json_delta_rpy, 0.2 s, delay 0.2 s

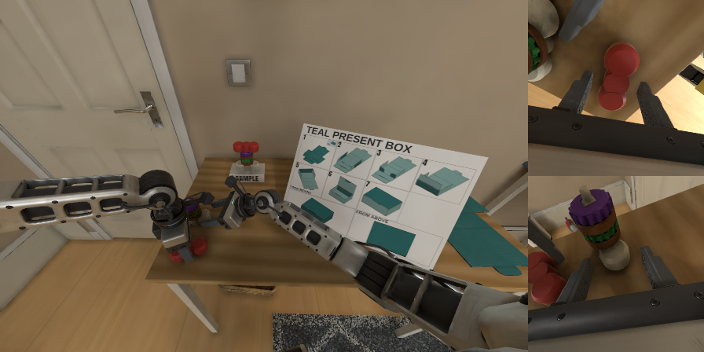R 506 77 31, 34 82 -47, 92 -39 -1, 65. L 406 134 36, 0 0 -100, -98 -19 0, 60. Base. Camera 124 -17 483, 75 -16 -64, -20 -98 0

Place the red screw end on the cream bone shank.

{"right": {"position": {"x": 2.6, "y": 6.6, "z": -4.3}}, "left": {"position": {"x": -0.3, "y": -0.4, "z": 0.1}}}
